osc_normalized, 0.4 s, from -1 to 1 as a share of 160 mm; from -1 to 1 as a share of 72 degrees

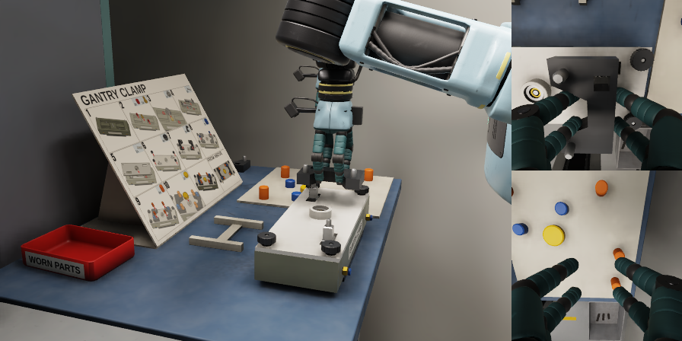R 446 -400 146, 0 1 -100, 3 -100 -1, 37, tips 18 -27 131, 19 27 131, -19 26 131, -19 -26 131. L 376 -87 112, 0 1 -100, 0 -100 -1, 31, tips 19 23 130, 19 -24 131, -19 -25 131, -19 23 131. Base. Camera 200 834 370, 32 -91 -26, -94 -33 0

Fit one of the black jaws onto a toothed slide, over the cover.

[-0.001, -0.002, 0.000, 0.000, 0.000, 0.000, 0.34, 0.000, 0.000, 0.000, 0.000, 0.000, 0.000, 0.000, 0.000, 0.000, 0.000, 0.000, 0.000, 0.001, -0.003, -0.059, 0.004, 0.002, 0.000, 0.71, -0.005, 0.001, 0.009, 0.000, 0.000, 0.000, 0.000, 0.000, 0.000, 0.000, 0.000, 0.000, 0.000, 0.000, 0.000]
